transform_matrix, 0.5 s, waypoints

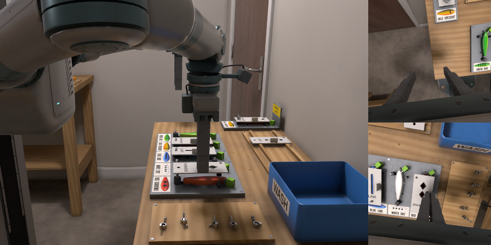R 492 -252 57, 1 0 -100, 0 -100 0, 3. L 449 324 135, 0 0 -100, 2 -100 0, 80. Base. Camera 427 -909 350, 4 96 -28, 100 -4 0
right matrix: 1.000 0.000 0.005 0.492 0.000 -1.000 0.000 -0.252 0.005 0.000 -1.000 0.057; gripper: 0.003
left matrix: 1.000 0.018 -0.005 0.449 0.018 -1.000 0.002 0.324 -0.005 -0.002 -1.000 0.135; gripper: 0.080
base: 0.000 0.000 0.000

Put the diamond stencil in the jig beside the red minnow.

right matrix: 1.000 -0.002 -0.003 0.489 -0.002 -1.000 -0.003 -0.253 -0.003 0.003 -1.000 0.054; gripper: 0.000
left matrix: 1.000 0.008 -0.004 0.449 0.008 -1.000 0.004 0.325 -0.003 -0.004 -1.000 0.135
base: 0.000 0.000 0.001
